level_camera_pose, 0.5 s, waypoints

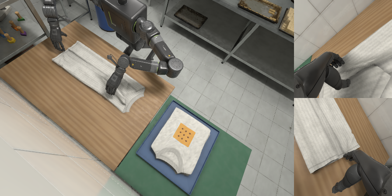R -524 905 840, 3 95 31, -7 31 -95, 96, tips 15 -12 123, 21 106 124, 4 106 125, -13 107 122, -28 105 102. L -130 905 477, -2 100 -2, 58 3 81, 54, tips 15 -12 124, 21 -82 125, 4 -81 125, -12 -82 121, -27 -84 109. Base. Camera 945, 10 91 41, 99 -11 0
R369726460503595531493531405096t500500500i500500500m500500500r500500500l500500500 L467726369498600498558503581054t500500500i500500500m500500500r500500500l500500500 B500500500

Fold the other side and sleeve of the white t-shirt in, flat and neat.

L467728369498600498558503581054m500499500
